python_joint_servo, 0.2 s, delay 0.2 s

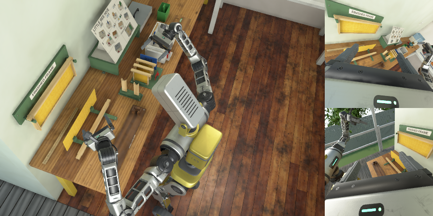R joints 66 54 -16 87 -48 89 -39, 433 -241 534, 12 97 -22, 99 -12 3, 110. L joints 119 90 -64 119 -66 68 28, 373 291 567, 78 -51 -37, -41 -85 32, 110. Torso joints 441. Base. Camera -179 711 1781, 25 -47 -85, -83 -55 6
right.servo_j([1.158, 0.947, -0.278, 1.517, -0.836, 1.556, -0.674])
right.gripper.move(0.110)
left.servo_j([2.076, 1.569, -1.122, 2.083, -1.158, 1.183, 0.495])
left.gripper.move(0.110)
torso.move(0.441)
base.move(0.000, 0.000, 0.000)

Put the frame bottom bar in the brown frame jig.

right.servo_j([1.156, 0.950, -0.274, 1.515, -0.832, 1.560, -0.676])
left.servo_j([2.076, 1.564, -1.121, 2.084, -1.162, 1.183, 0.502])
base.move(0.070, -0.007, -0.208)
